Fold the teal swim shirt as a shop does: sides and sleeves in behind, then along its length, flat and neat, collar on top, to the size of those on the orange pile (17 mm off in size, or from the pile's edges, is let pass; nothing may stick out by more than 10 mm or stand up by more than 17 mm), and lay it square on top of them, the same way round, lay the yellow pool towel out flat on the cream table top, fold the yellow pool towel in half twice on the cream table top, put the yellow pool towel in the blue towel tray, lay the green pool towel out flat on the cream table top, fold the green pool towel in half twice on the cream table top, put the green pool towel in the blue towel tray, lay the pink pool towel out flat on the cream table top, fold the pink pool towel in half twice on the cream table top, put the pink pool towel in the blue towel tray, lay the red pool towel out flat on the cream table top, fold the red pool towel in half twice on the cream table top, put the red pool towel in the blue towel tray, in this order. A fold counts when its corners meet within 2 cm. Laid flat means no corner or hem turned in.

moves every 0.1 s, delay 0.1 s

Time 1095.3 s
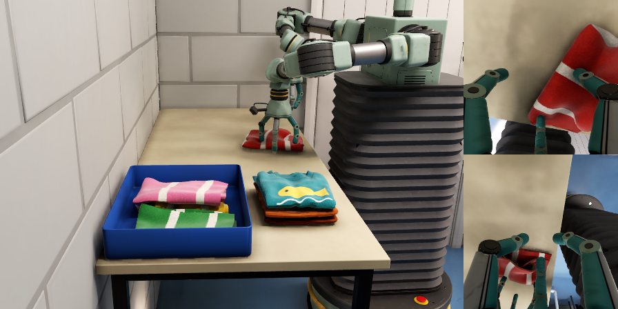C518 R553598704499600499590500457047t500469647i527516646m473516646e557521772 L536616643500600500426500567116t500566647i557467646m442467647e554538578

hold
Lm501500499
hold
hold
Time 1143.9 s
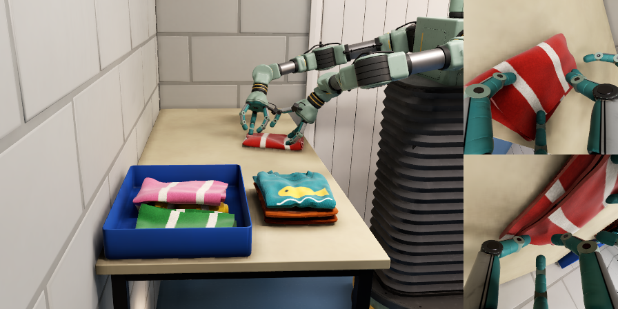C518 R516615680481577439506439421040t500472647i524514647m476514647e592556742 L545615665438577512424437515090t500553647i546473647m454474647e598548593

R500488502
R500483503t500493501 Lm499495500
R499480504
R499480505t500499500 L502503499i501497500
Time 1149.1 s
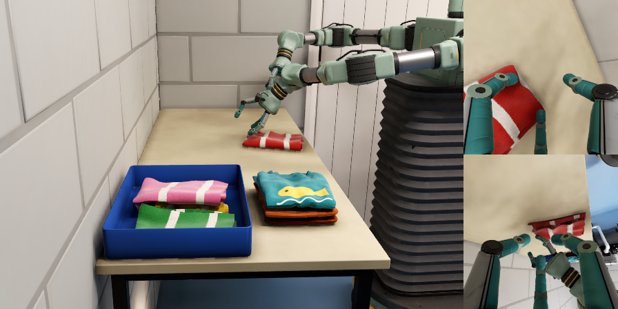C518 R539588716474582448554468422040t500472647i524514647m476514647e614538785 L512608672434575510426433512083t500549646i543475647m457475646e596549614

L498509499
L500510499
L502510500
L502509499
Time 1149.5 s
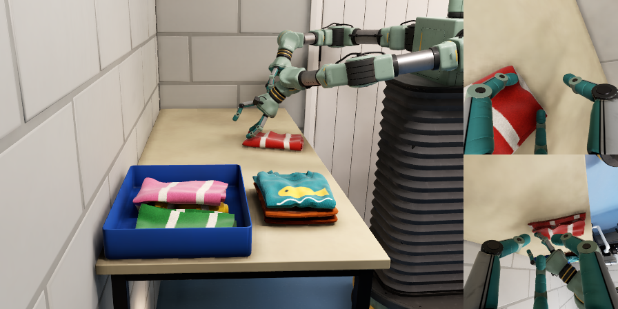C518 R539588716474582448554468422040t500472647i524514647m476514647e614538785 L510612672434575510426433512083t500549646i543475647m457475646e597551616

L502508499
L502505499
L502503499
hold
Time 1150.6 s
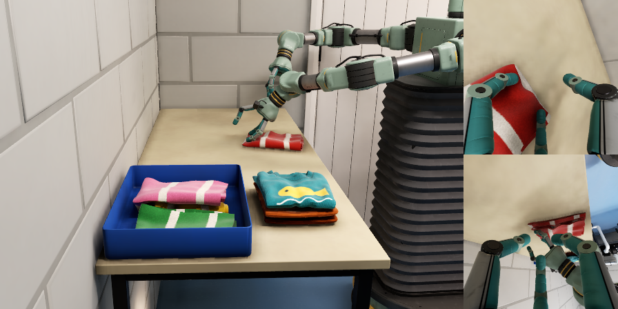C518 R539588716474582448554468422040t500472647i524514647m476514647e614538785 L510615672434575510426433512083t500549646i543476647m457476646e598553617

L502504499
L502504499m501498500
Li500498500
hold
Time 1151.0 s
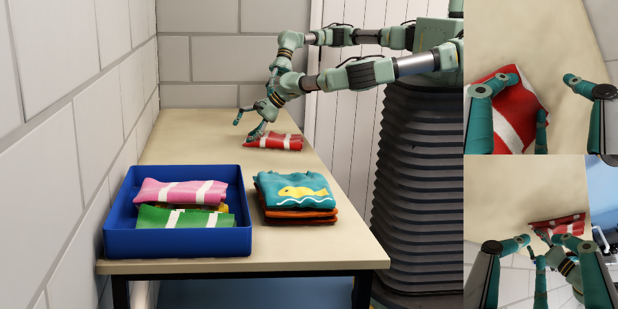C518 R539588716474582448554468422040t500472647i524514647m476514647e614538784 L511616672434575510426433512082t500549646i543476646m457476647e598554617

hold
Lt500504500i503495500m497495500
L501502499t500512500i512490500m488489500
L500503499t500514500i516488500m485487499
L500502499i518487500m483486499
Li517487499m483487498
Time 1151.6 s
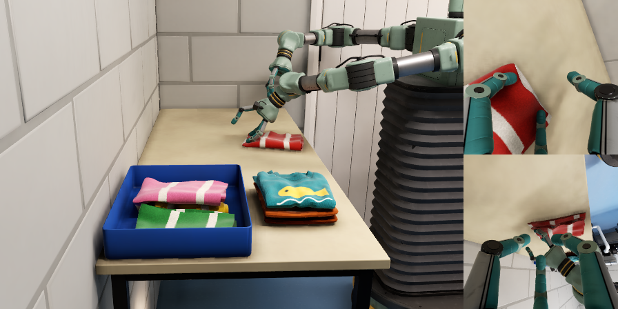C518 R539588716474582448554468422040t500472647i524514647m476514647e614538784 L510615672434574511427433512094t500559647i546474647m454474647e598554618

L501503499i517487498m483487498
L501503499i517488497m483487497
L501503500i515489496m482487496
L501503500m482488496
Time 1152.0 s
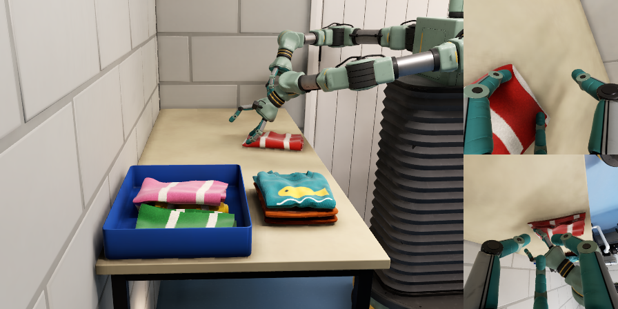C518 R539588716474582448554468422040t500472647i524514647m476514647e614538784 L510615672434574510427433512107t500564646i554469648m450470648e598554618

L501502501m482488495
hold
L502501501i494505501
Li490508502m494492498
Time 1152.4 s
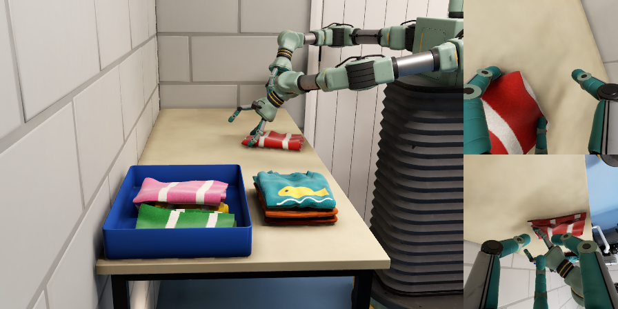C518 R539588716474582448554468422040t500472647i524514647m476514647e614538784 L509615672434575511426433512125t500564646i566460644m438466645e598554618

L503502501i490508502m497493499
Lm499494499
Li497502501m500494500
Lm502495500
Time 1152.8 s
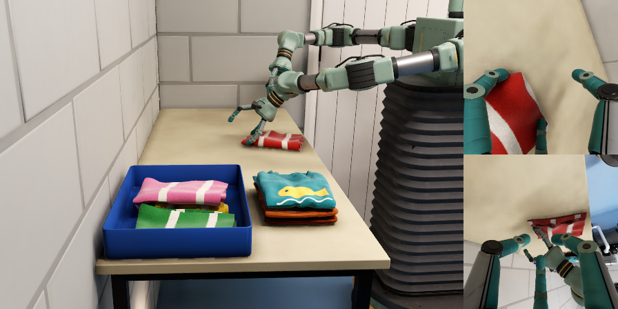C518 R539588716474582448554468422040t500472647i524514647m476514647e614538785 L509615672434575511426433511118t500564646i557467646m437465645e598554618

L502502500m503495501
Lm504496501
Lm504496501
Lm505496501
Lm506497501
L501495498m507497501
L502488498498500501500m507497501
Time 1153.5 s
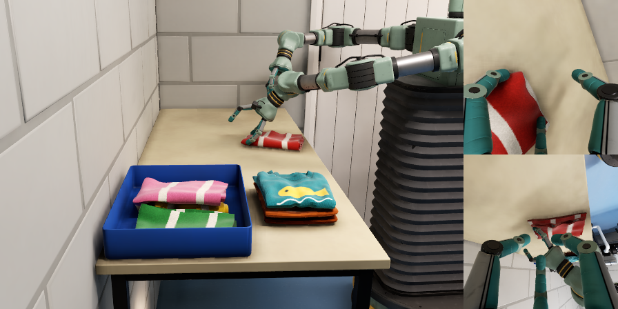C518 R539588716474582448554468422040t500472647i524514647m476514647e614538784 L509615673435575512426434511115t500564646i555468647m440466646e598554618

L504478497497499502500m508498501
L508472498
L516472497m504501501
L524477496m499503500
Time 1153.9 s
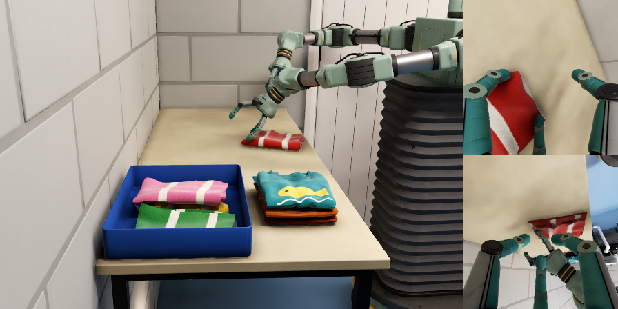C518 R539588716474582448554468422040t500472647i524514647m476514647e614538784 L510610672434574510427433512112t500564646i555468647m447464647e597550617

L528485495m497504500
L526492495
L519495496
hold
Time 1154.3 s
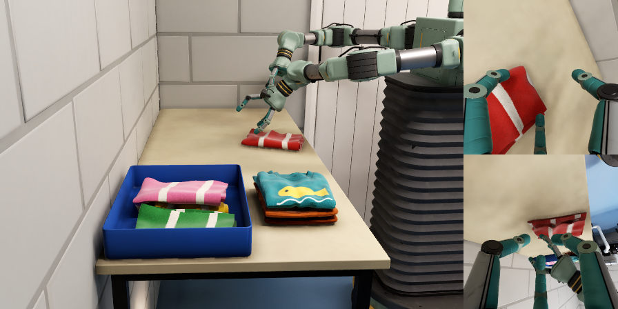C518 R539588716474582448554468422040t500472647i524514647m476514647e614538785 L517605671433574509427433512111t500564646i555468647m446468647e596545609

L505498498
hold
hold
L507499498500502499500t500496500i497502500m502501500
L514498497500504498500t500489500i491505500m509505500
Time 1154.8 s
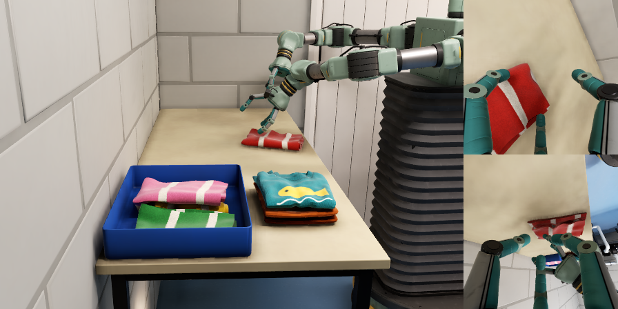C518 R539588716474582448554468422040t500472647i524514647m476514647e614538785 L519604671433574509427433512111t500564646i555468647m446468647e596545607

L522498496500507497500t500490501i488507501m511507501
L527498495501508497500t500499500i498501500m501501500
L532499494501508497500t500502500i498501500m502501499
L535500493500508497500
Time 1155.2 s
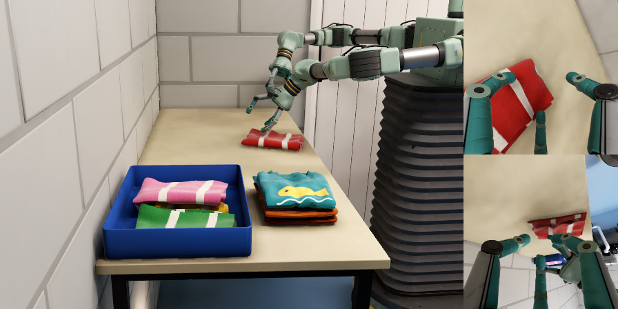C518 R539588716474582448554468422040t500472647i524514647m476514647e614538785 L525604670436576513426435517092t500555647i546473647m454473648e596544602

L536500493500507497500t500498500
L537502493t500498500i499501500m502501500
L537506494500503498500t500484499i481511497m519511498
L535511494t500497500i499500500m500501500
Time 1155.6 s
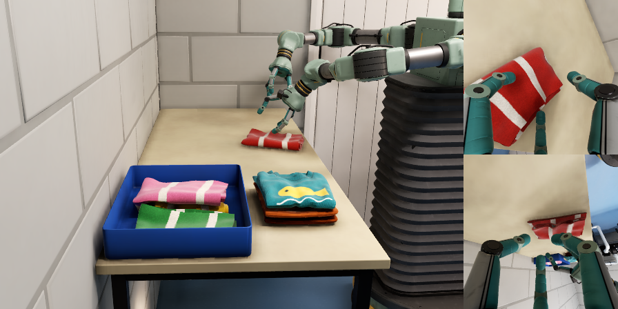C518 R539588716474582448554468422040t500472647i524514647m476514647e614538785 L535605668439577518426437522093t500556647i547473647m454473646e597543594

L528516495t500491499i490506499m509506499
L519519496t500506500i509495501m491495501e503513496
L511520498e502513501
L506519499e502513502
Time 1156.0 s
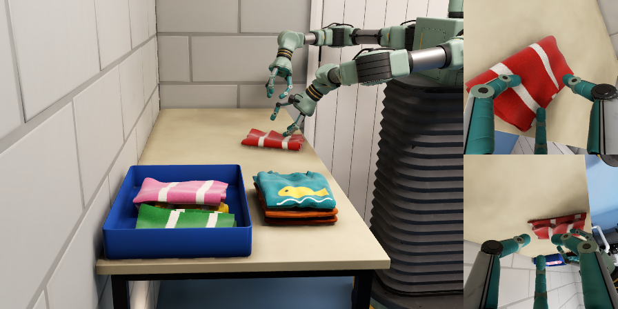C518 R539588716474582448554468422040t500472647i524514647m476514647e614538785 L545610667440578519426437523075t500548646i538478646m462478646e598545590

L503514500e501510503
hold
hold
Lm498498499
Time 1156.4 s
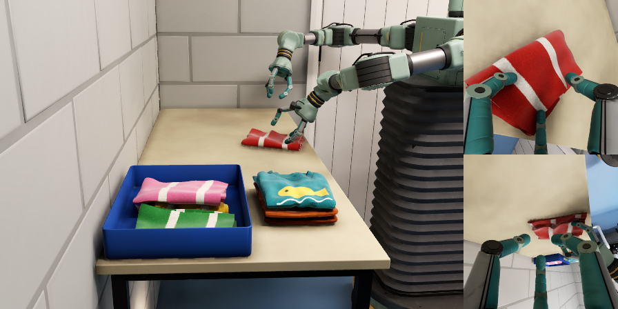C518 R539588716474582448554468422040t500472647i524514647m476514647e614537785 L546615667440578519425438523088t500553646i545475647m455475647e599548591

Li502498499
L501500499
Li502497500m498497500
L501501499m498497500
L502502499
Li502497500m497497500
Lm497496501
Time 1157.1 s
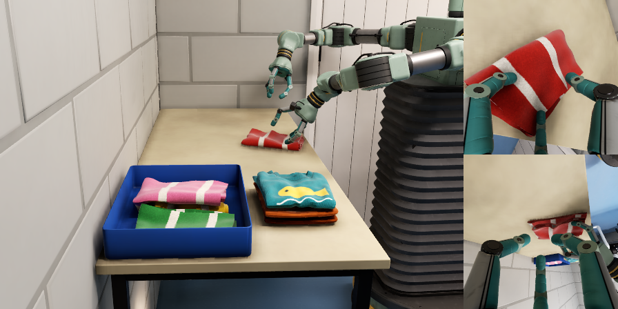C518 R539588716474582448554468422040t500472647i524514647m476514647e614537785 L546615667440578519425438523089t500553646i545475646m455475646e599548591

L503501499500499500500i502496500
L504501498500498500500
L505501498500496500500
L506501498500496500500
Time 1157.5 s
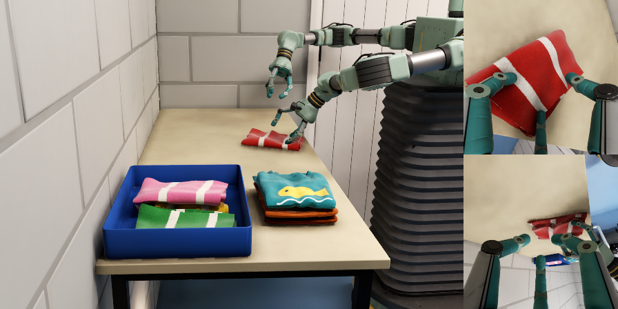C518 R539588716474582448554468422040t500472647i524514647m476514647e614537784 L546615667440578518425437522089t500553646i545475646m454474647e599548591

L508501498500495500500i503495501m497496500
L509501498500495500500m497495500
L509502498500494500500
L509502498500493500500
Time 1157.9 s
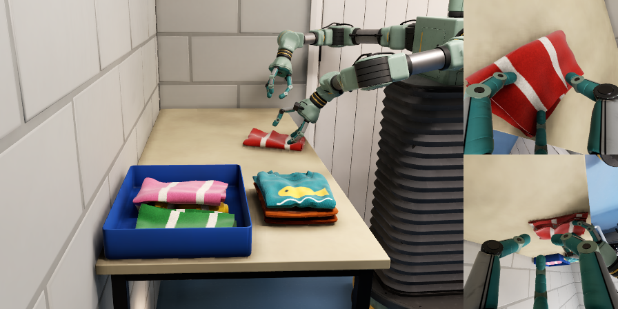C518 R539588716474582448554468422040t500472647i524514647m476514647e614537785 L548615666439578515425437519090t500553646i546474647m454474647e598548592

L509501498500493500500i502495500
L510501498500493500500i503494500
L511501498500493499500
L511502498500493499500m497494500
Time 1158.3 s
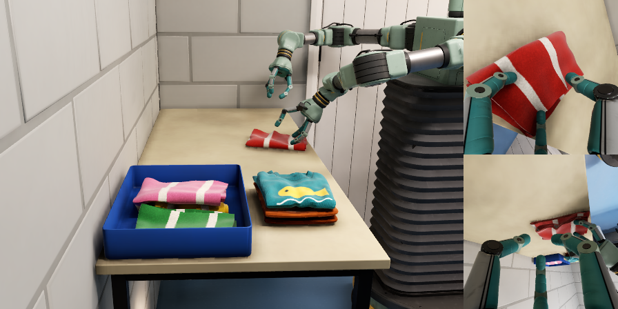C518 R539588716474582448554468422040t500472647i524514647m476514647e614537785 L550615666437577511424437513090t500553646i546475647m454474647e598546594

L511501498500492499500i503493499
L511501498500492500500
L512501498500492500500
L512502497500492500500
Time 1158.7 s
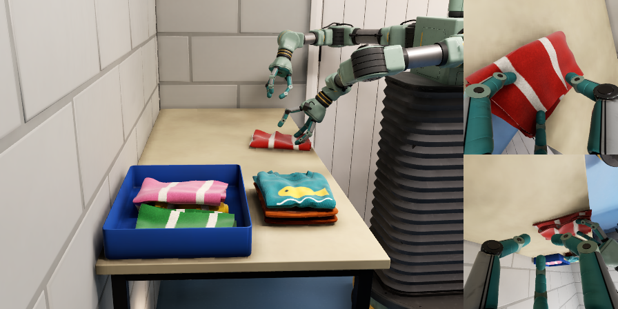C518 R539588716474582448554468422040t500472647i524514647m476514647e614537785 L552615666437577506423437507090t500553646i546474647m454474647e597543597

L511502497500492499500
L511502497500492499500i502494500
L511501497500492499500
L511501498500493500500
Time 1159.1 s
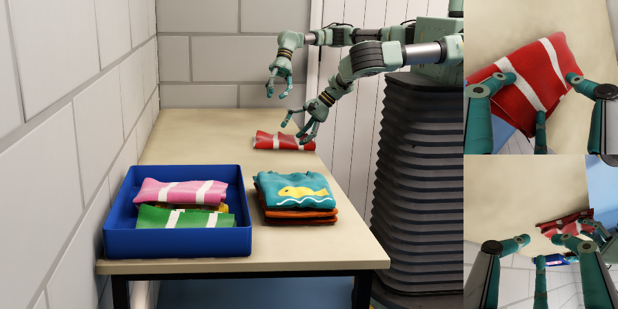C518 R539588716474582448554468422040t500472647i524514647m476514647e614537784 L555615665437577501423437500090t500553646i546474646m454473647e596540600

L511501498500493500500
L510502498500494500500
L510502498500495499500m497495499
L509501498i503494500
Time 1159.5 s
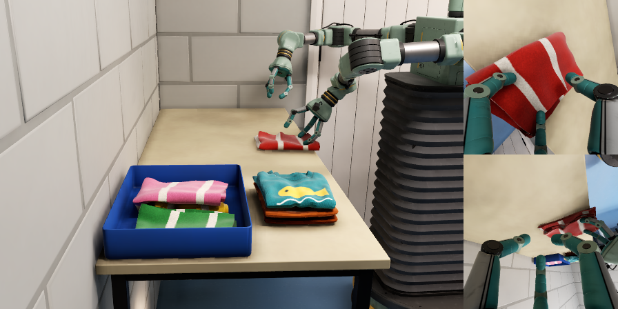C518 R539588716474582448554468422040t500472647i524514647m476514647e614537784 L558615664436577496423436494090t500553646i545474646m454473647e596538603

L509501498
L509501498m498496500
L508502499
L507502499
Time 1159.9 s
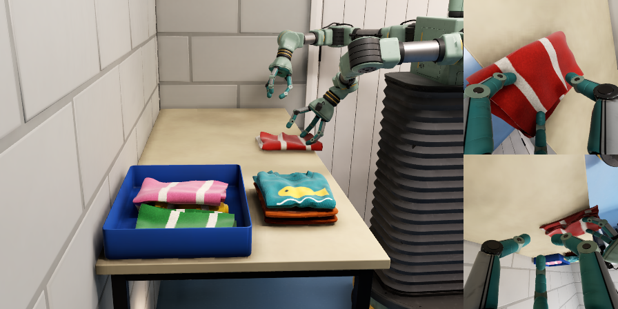C518 R539588716474582448554468422040t500472647i524514647m476514647e614537784 L560615664437577495423437493091t500553646i545474646m453473646e596537604

hold
L504501498
Li504493500m499496500
hold
Lm499496501
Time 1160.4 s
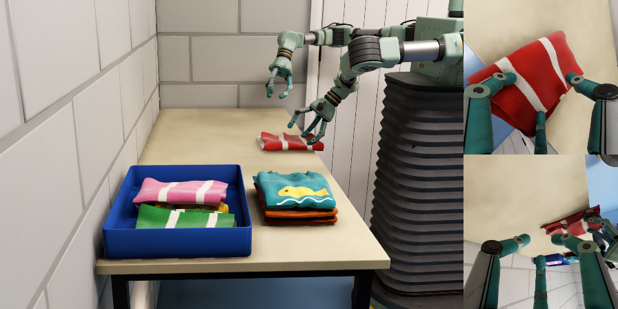C518 R539588716474582448554468422040t500472647i524514647m476514647e614537784 L561615664437578495423437493091t500553646i546473646m453473646e595537605

hold
Lt500504500i508491500m495494501e499493507
Re498500498 L503497499499500500500t500505500i509490500m494493500
L503493499i510490500m493493500e499490505
L503488499i510491499
L503486500i508493499m494495499
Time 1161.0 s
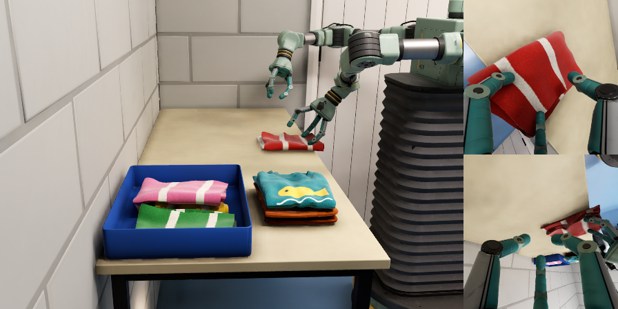C518 R539588716474582448554468422040t500472647i524514647m476514647e614537784 L561614664437577495423437493098t500557646i549470647m452471647e595533606

L504481500i506496499m495497499
L507479500i503499499e500481503
L513482501i497504500m501502500e501478507
L520488501i494506500m503504500e501480511
